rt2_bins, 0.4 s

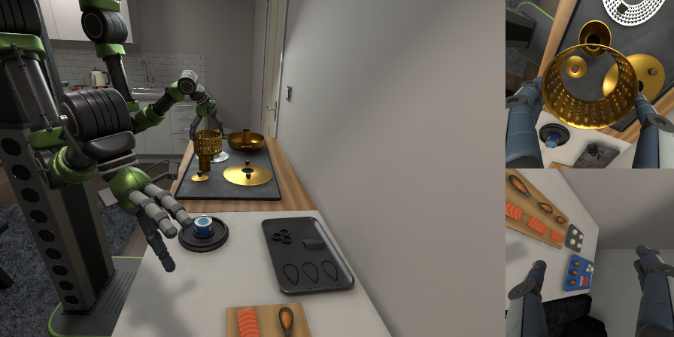R 554 -604 285, 67 -58 -46, 28 -38 88, 126, tips 0 -75 146, 12 74 147, -12 74 147. L 475 169 211, 0 1 -100, 88 48 0, 123, tips 0 72 146, 12 -69 147, -12 -68 147. Camera 664 -884 547, 2 91 -42, 100 0 4

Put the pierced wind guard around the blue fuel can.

0 128 128 128 128 128 128 0 128 128 128 128 128 128 128 128 128 138 51 128 128 128 100 35 128 128 128 128 128 128 128 128 128
